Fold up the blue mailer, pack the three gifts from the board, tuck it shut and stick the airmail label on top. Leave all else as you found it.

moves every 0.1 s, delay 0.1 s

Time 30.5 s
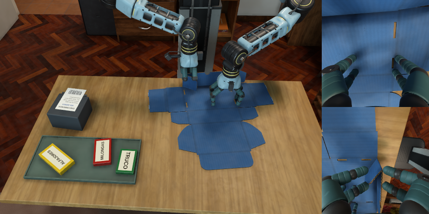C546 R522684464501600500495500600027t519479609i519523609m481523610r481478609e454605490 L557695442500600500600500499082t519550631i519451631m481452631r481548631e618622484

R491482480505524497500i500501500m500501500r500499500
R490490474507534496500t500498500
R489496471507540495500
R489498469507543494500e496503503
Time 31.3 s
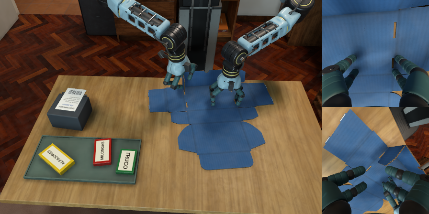C546 R514678446517598508570482569035t519474610i519526610m481526610r481475610e450605492 L557695442500600500600500499082t519550631i519451631m481452631r481548631e618622485

R489501469507542494500t500499501i500501501
R489505467506541494500
R489520462505535496500
R490536459503526499500
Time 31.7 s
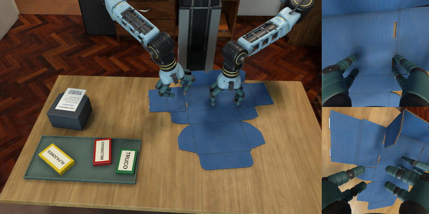C546 R510678435528596505593472524037t519473611i519527611m481527611r481474610e451607492 L557695442500600500600500499082t519550631i519451631m481452631r481548631e618622484

R493544463502515501500
R495541471500507502500
R498527483
hold
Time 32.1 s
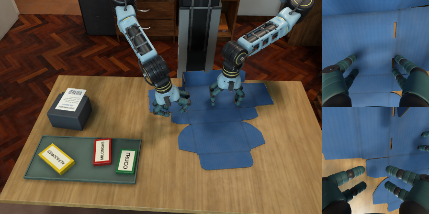C546 R507692422529596503596471505037t519473611i519527611m481527611r481474610e463615488 L557695442500600500600500499082t519550631i519451631m481452631r481548631e618622484

hold
hold
hold
hold
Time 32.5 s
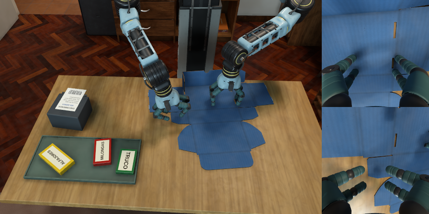C546 R507694421528596502596472506037t519473611i519527611m481527611r481474610e466616488 L557695442500600500600500499082t519550631i519451631m481452631r481548631e618622484

R501505501t500499501i500501501m500501501r500499501
R501510501
R501513501
R501513500 Lm500499500
R501509500
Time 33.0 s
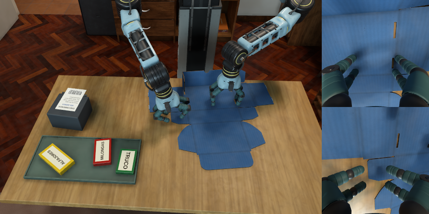C546 R507697421528596502596472506039t519472612i519527612m481527612r481473611e468618488 L557695442500600500600500499082t519550631i519451631m481452631r481548631e618622484

R501504501
R505503501 Lt500498500
R509503501r500499501 Lt500498501r500501501
R512503501 Lm500498501
